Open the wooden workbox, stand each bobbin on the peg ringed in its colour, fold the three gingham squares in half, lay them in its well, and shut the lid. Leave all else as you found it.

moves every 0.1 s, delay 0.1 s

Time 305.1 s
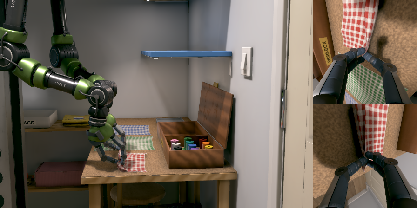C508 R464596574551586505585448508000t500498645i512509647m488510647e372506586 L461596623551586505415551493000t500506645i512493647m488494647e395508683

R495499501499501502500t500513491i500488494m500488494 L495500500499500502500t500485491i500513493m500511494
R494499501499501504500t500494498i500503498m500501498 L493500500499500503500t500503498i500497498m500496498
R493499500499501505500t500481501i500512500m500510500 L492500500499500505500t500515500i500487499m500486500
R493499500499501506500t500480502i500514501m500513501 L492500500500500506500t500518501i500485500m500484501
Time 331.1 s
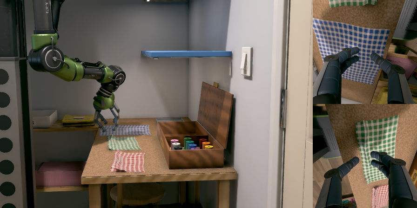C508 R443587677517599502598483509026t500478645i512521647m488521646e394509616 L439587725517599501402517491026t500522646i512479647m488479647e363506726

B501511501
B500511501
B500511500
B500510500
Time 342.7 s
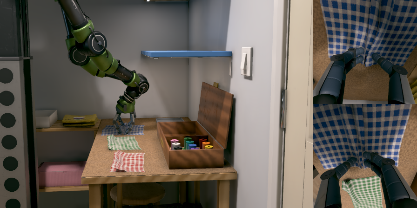C508 R459599717501600500600499507015t500470646i512503647m488503647e428494665 L456599765500600500400500493018t500525645i512489647m488491647e399508742

R497501498t500526490i500482490m500483490 Lm500505500
R499501499t500524490i500483490m500483491 Li500501500m500501500
Ri500486492 L497501499t500490498i500508497m500507497
Lt500480493i500515493m500514493
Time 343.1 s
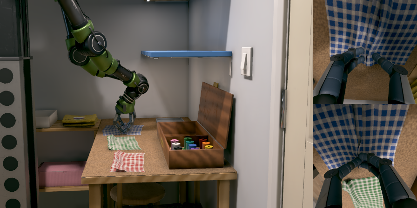C508 R458599717500600500600500507000t500483642i512495643m488495643e428494665 L456599765500600500400500493016t500526645i512490647m488494647e399508742

R499501499m500487493 L498501499t500475489i500519490m500519490
Rt500518493 Lt500481491i500516493m500515492
L499501499m500514493
R499502499m500487492 Li500512495
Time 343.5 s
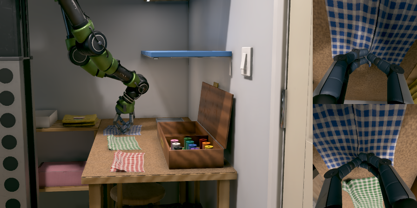C508 R458599717500600500600500507000t500483642i512495643m488495643e428494665 L456599765500600500400500493000t500513641i512500642m488501643e399508742

Ri500486492m500486492 Lt500484493
R499501499t500518492 Li500512494m500514493
hold
R499501498
L499502499t500483492m500514492
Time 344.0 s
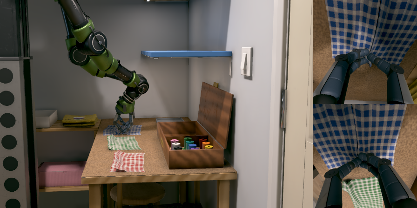C508 R458599717500600500600500507000t500483642i512494644m488495644e428494665 L456599765500600500400500493000t500514642i512501643m488502644e399508742

R499502498t500519492
L499501499
hold
R499501498
L499502499
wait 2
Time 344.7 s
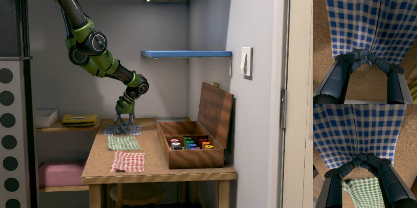C508 R458599717500600500600500507000t500483643i512494644m488495644e428494665 L456599765500600500400500493000t500514642i512501643m488502644e399508742

L499501499
hold
R499502499
hold
hold
R499501498 L499502499
hold
hold
L499501499
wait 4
Rt500516493i500491494m500491494 Lt500486494i500508495m500510494
Rt500502499i500511501m500511501 Lt500501500i500490502m500491501
Rt500485502i500529503m500534503 Lt500518504i500474504m500471504
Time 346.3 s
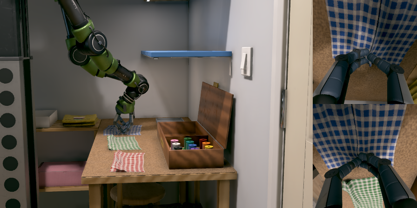C508 R458599717500600500600500507000t500483642i512495644m488495644e428494665 L456599765500600500400500493000t500514642i512501643m488502644e399508742

Rt500478503i500534503m500539503 L499501499t500525504i500468504m500465503
Rt500478503i500537502m500535502 Lt500525503i500468502m500466502
Rt500484502i500531500m500528500 Lt500519501i500469500m500468500
Rt500489501i500525499m500521499 Lt500514500i500474499m500474499
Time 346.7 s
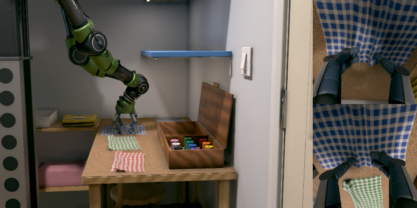C508 R458599717500600500600500507047t500465645i512529646m488530646e428494665 L456599765500600500400500493046t500535645i512472646m488471646e399508742

Rt500491500i500517498m500515499 Li500480499m500480499
Rt500492500i500501500m500501500 Lt500502500i500492500m500493500
Rt500505500i500492501m500493501 Lt500490500i500511501m500511501
Rt500519497i500483500m500483500 L498501499t500480497i500520500m500522500
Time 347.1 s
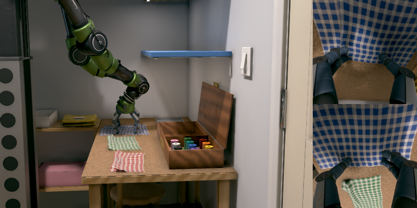C508 R458599717500600500600500507070t500459645i512547645m488546645e429494665 L456599765500600500400500493070t500542645i512455645m488453645e399508742

Rt500529493i500478498m500477498 Lt500471493i500527497m500529497
Rt500527492i500479497m500478497 L497501499i500522497
Rt500514497m500483498 Lt500489498i500515498m500515498
Rt500502502i500494500m500492500 Lt500522506i500484503m500484504
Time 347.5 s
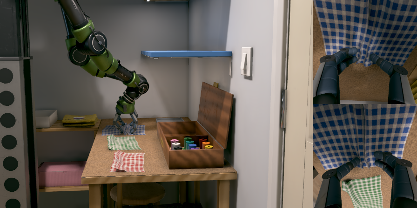C508 R458600717500600500600500507019t500487639i512523644m488524644e428494665 L456599765500600500400500493016t500514639i512481643m488481643e399508742

Rt500497504i500499501m500498501 L499500499m500481504
Rt500496504i500501502m500500502 Li500480503m500480503
R499501499t500497503m500501502 Lt500510500i500485501m500484501
Rt500497502i500501501 Lt500506500i500488501m500486501
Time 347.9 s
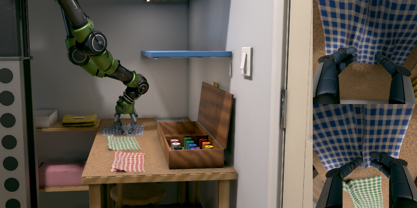C508 R458599717501600500600499507017t500486642i512520644m488520644e428494665 L456599765500600500400500493048t500534645i512469646m488470646e398508742

Ri500501501 L501502500t500505500m500488501
L501501500i500491501m500490501
Ri500502501m500502501 Li500491501m500491501
R499501499t500497501 Li500492501m500492501
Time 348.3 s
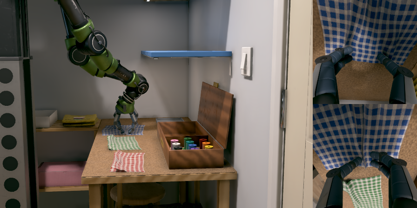C508 R458599717501600500600499507018t500485643i512520645m488520645e428494665 L456599765500600500400500493061t500540645i512462646m488461646e398508742

Lm500494501
L500501499t500498500m500496501
Li500496500m500497501
Rm500503501 Lm500498501
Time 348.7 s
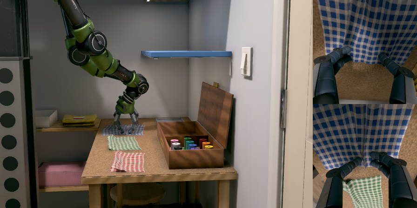C508 R458599717500600500600499507019t500484644i512520645m488520645e428494665 L456599765500600500400500493064t500540645i512459647m488459647e398508741

Lt500498500i500499500m500499501
Ri500503501 Li500501501
Rt500497501 Li500504500m500500501
Li500505500
R499501499 Li500505500m500500501
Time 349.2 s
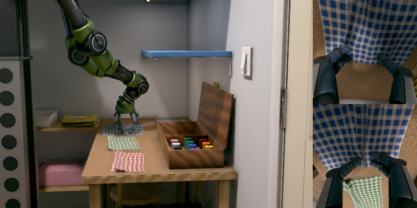C508 R458599717500600500600500507019t500484644i512521645m488520645e428494665 L456599765500600500400500493060t500538645i512460647m488460647e398508741

Lm500501501
hold
Lm500501500
R499499499 L499500499m500502500
R499496499 L498497499
R499493499t500498501 L498493499
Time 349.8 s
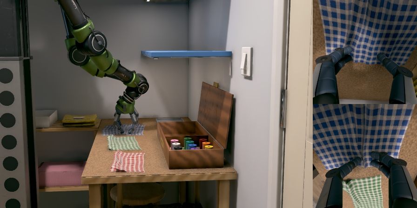C508 R458599717500600500600500507022t500482644i512522646m488521646e428494665 L456599765500600500400500493059t500538645i512463647m488461647e398508741

R499489499 L499490499m500502500
R499487499t500492501i500502501m500503501 L499488499
R499488498t500484501i500511501m500511501 L499488499
R499491498t500482500i500514500m500514500 L499490499
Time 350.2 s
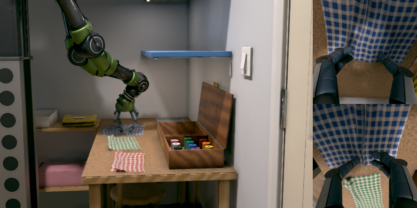C508 R458596716500600500600500507034t500475645i512526647m488526647e425496662 L456596764500600500400500493058t500538645i512463647m488463647e397508741

R500494499t500487500
hold
Ri500502500
Rm500501500
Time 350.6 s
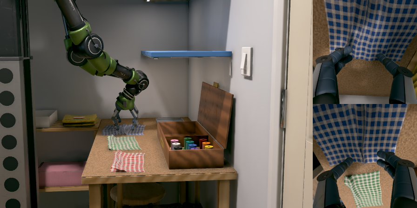C508 R458594716500600500600500507057t500462645i512537646m488536646e425497661 L456594765500600500400500493058t500538645i512463647m488463647e397508741

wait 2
R501498500500500498500t500505500i500495500m500495500 L502498499500500497500t500495500i500505500m500505500
R504496500500500496500 L505497500501500495500
R507495501501500492500t500505500i500495500m500495500 L510495500501499491500t500495500i500505500m500506500
R511494501501500489500t500505500i500495500m500495500 L513494500501499489500t500495500i500506500m500506500
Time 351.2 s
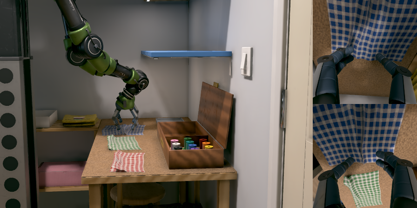C508 R459594717502600500600498507050t500466645i512533647m488533646e424497661 L457594765502600500400502493050t500534645i512467647m488467647e396508741

R513495501501499487500t500505500i500495500m500495500 L516495500501499487500t500495500i500506499m500506499
R514495501501499486500t500505500i500495500m500495500 L517495499501499486500t500495500i500506499m500506499
R514496501501499485500t500505500i500495500m500495500 L518497500501499486500t500495500i500506500m500506500
R514497501501499485500t500505500i500495500m500495500 L518498500501499486500t500495500
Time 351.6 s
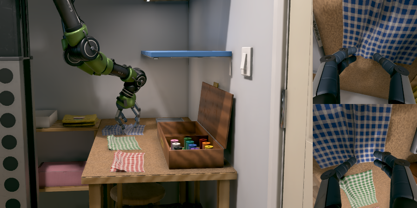C508 R464592717518598501598482508038t500472646i512527647m488527646e420500658 L463592765517598501402517492036t500528645i512474646m488474646e392508740

R514499501501499486500t500505500i500495500m500495500 L518498500501499486500t500495500i500504500m500505500
R515500501501499487500t500505500i500495500m500495500 L518499499501499486500t500495500i500505500m500505500
R516502501501500488500t500505500i500495500m500495500 L519501499501500487500t500495500i500505500m500505500
R516503500501500489500t500505500i500495500m500495500 L520502499501500488500t500495500i500505500m500505500
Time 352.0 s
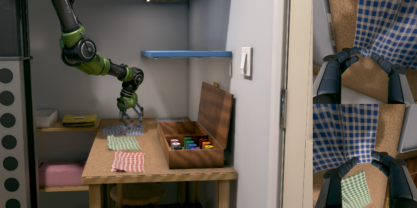C508 R468592718530595502595470508027t500477645i512522647m488522646e418501656 L468592765530595503405530492026t500522645i512479647m488479647e390509739

R515505501501500489500t500505500i500495500m500495500 L520504500501500490500t500495500i500505500m500505500
R513507500501500490500t500505500i500495500m500495500 L518505500501500490500t500495500i500505500m500505500
R509509500501500492500t500505500i500495500m500495500 L514508500501500492500t500495500i500505500m500505500
R505511500t500505500i500495500m500495500 L508511499501500494500t500495500i500505500m500505500
